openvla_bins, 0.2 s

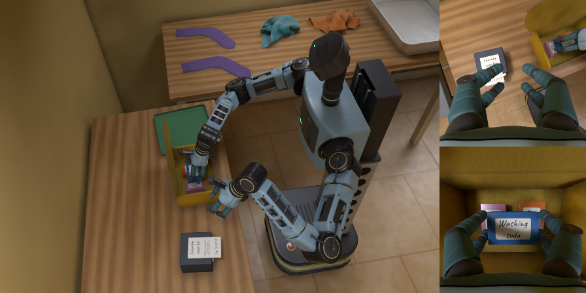R -109 99 1570, -31 63 71, -16 -77 62, 80, tips 19 -48 131, 19 49 131, -19 49 131, -19 -48 131. L -13 186 1259, -47 45 76, 22 -77 60, 30, tips 19 23 131, 19 -23 131, -19 -23 131, -19 23 131. Base. Camera 1346, -5 -62 -78

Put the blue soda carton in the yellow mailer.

131 111 108 128 128 128 200 128 124 128 128 132 128 128 132 128 128 124 128 128 128 128 128 128 128 68 128 128 128 128 128 128 128 128 128 128 128 128 128 128 128
